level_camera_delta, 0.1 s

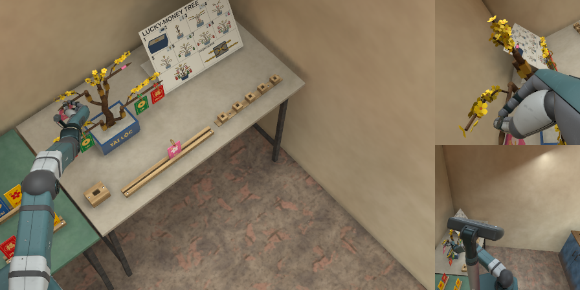R -543 1852 1186, -63 30 72, 78 23 58, 0, tips 16 37 124, 16 54 126, 6 45 63. Base. Camera 2172, 0 88 48, 100 1 0

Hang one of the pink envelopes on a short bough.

R503497497500500500507t500489499i499512499m500499501 B500500500
